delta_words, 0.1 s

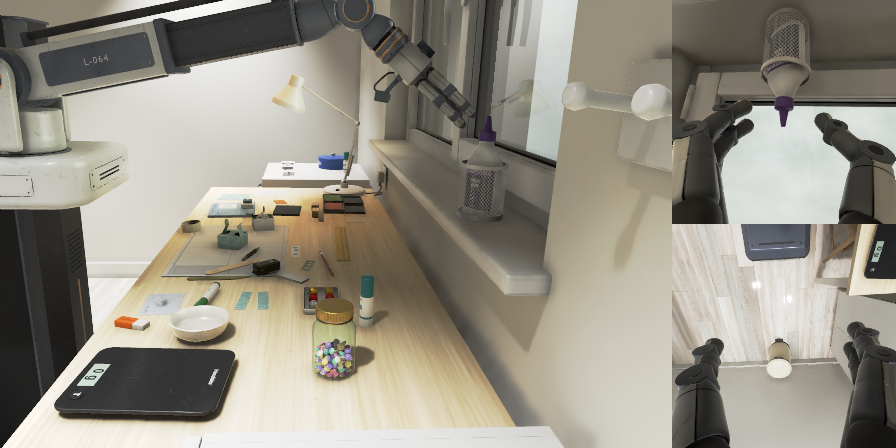R -677 35 554, 0 100 0, 100 0 6, 126, tips 0 -75 146, 12 74 147, -12 74 147. L 213 59 942, 74 67 -5, 7 0 100, 66, tips 0 42 145, 12 -41 147, -12 -41 146. Camera 1191, 1 27 96, 100 -2 0

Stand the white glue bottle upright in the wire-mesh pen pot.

R right 0 tipaway 0 L left 37 up 21 away 3 tipaway 0 open 1t500500500i500500500m500500500
